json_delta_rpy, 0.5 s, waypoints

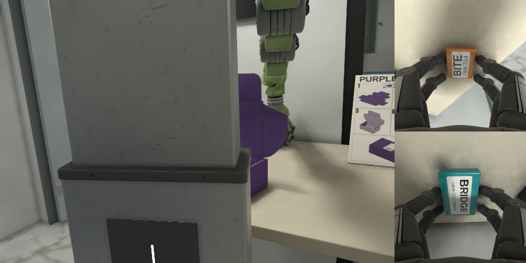R 683 -208 21, 13 -5 -99, 34 94 0, 62, tips 18 -39 147, 18 40 147, -18 39 147, -18 -39 147. L 641 146 18, 14 3 -99, -25 97 0, 50, tips 18 32 147, 18 -33 147, -18 -33 147, -18 33 147. Base. Camera -562 -164 352, 95 21 -22, 20 -98 -6

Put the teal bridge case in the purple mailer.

{"right": {"position": {"x": 0.0, "y": -0.1, "z": 0.0}, "grip": 0.30, "thumb": {"thumb_x": 0.0, "thumb_y": 17.8, "thumb_z": -3.3}, "index": {"index_x": 0.0, "index_y": -24.9, "index_z": -5.2}, "middle": {"middle_x": 0.0, "middle_y": -25.2, "middle_z": -5.2}, "ring": {"ring_x": 0.0, "ring_y": 25.2, "ring_z": -5.3}}, "left": {"position": {"x": -0.1, "y": 0.0, "z": -0.1}, "grip": 0.20, "thumb": {"thumb_x": 0.0, "thumb_y": -18.0, "thumb_z": -4.2}, "index": {"index_x": 0.0, "index_y": 24.2, "index_z": -6.2}, "middle": {"middle_x": 0.0, "middle_y": 23.9, "middle_z": -6.1}, "ring": {"ring_x": 0.0, "ring_y": -24.0, "ring_z": -6.1}}, "base": {"forward": -0.1, "left": 0.1, "turn_left": 0.0}}
